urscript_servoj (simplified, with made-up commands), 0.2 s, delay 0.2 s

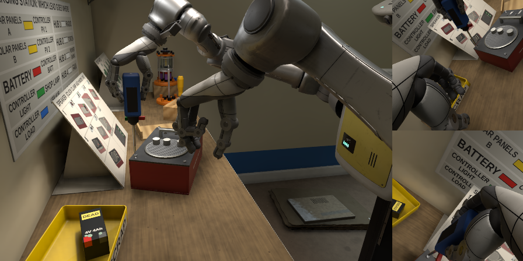R joints 94 43 -59 93 70 -86 59, 731 -53 1094, 0 3 -100, 99 17 0, 36, tips 14 23 134, 24 75 135, 7 75 135, -12 74 131. L joints 72 72 -36 128 88 -82 39, 564 195 1064, 0 0 -100, -82 57 0, 33, tips 15 -26 134, 26 -76 135, 7 -76 135, -11 -44 71. Torso joints 579. Base. Camera 615 645 1271, -7 -93 -36, -100 6 2
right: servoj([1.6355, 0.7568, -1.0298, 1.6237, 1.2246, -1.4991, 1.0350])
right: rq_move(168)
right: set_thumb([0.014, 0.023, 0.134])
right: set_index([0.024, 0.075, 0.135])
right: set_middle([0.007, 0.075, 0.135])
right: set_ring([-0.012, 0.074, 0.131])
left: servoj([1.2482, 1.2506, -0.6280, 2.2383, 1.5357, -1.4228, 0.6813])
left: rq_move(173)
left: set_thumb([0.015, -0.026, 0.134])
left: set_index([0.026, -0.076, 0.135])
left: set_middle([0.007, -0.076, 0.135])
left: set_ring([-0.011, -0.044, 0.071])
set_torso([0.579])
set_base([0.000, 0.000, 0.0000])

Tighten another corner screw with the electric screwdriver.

right: servoj([1.6177, 0.7568, -1.0395, 1.6394, 1.2022, -1.4911, 1.0421])
right: rq_move(204)
right: set_thumb([0.019, 0.068, 0.116])
right: set_index([0.022, 0.050, 0.127])
right: set_middle([0.006, 0.061, 0.130])
right: set_ring([-0.012, 0.068, 0.129])
left: rq_move(172)
left: set_index([0.026, -0.075, 0.135])
left: set_middle([0.007, -0.075, 0.135])
left: set_ring([-0.011, -0.043, 0.071])
